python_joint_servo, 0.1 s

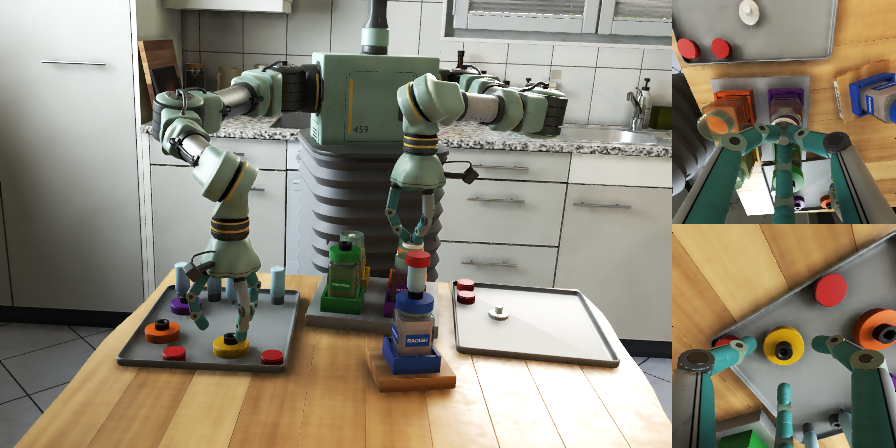R joints 83 42 -97 67 -118 93 -22, 572 -356 57, 0 0 -100, -94 -33 0, 71, tips 0 -43 147, 38 22 147, -38 22 147. L joints 88 8 -84 84 -132 118 46, 487 -27 175, 0 0 -100, 98 17 0, 8, tips 0 11 146, 10 -6 146, -12 -6 146. Torso joints 332. Base. Camera 1587 -380 525, -94 18 -28, 18 98 4
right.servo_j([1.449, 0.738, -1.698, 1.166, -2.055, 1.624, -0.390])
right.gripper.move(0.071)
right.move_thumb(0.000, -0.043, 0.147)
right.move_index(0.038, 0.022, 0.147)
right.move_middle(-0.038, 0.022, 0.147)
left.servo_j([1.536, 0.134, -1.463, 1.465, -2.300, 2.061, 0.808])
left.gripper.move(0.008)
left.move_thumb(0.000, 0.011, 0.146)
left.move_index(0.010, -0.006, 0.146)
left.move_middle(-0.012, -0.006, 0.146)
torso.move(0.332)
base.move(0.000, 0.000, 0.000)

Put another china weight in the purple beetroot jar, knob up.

right.servo_j([1.449, 0.737, -1.699, 1.167, -2.057, 1.622, -0.395])
right.gripper.move(0.072)
right.move_thumb(0.000, -0.043, 0.146)
right.move_middle(-0.038, 0.023, 0.147)
left.servo_j([1.539, 0.113, -1.459, 1.444, -2.299, 2.057, 0.809])
left.gripper.move(0.000)
left.move_thumb(0.000, -0.001, 0.139)
left.move_index(-0.006, 0.003, 0.136)
left.move_middle(0.004, 0.003, 0.136)
